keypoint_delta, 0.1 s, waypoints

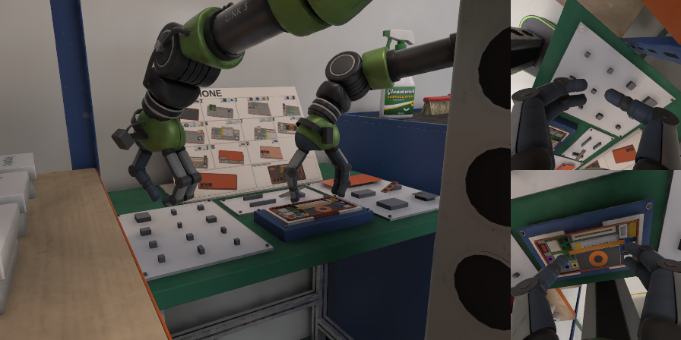R 122 215 716, 2 100 -3, 93 -1 36, 82, tips 0 -50 145, 12 49 146, -12 48 146. L -151 186 572, 0 100 0, -84 0 55, 22, tips 0 20 130, 12 -19 131, -12 -19 131. Base. Camera 271, 0 23 97, 100 2 0

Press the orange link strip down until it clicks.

R499492499498501500505499505t500501500i500500500m500500500 L500500500496500502503500497t500501500i500500500m500500500 B501500500
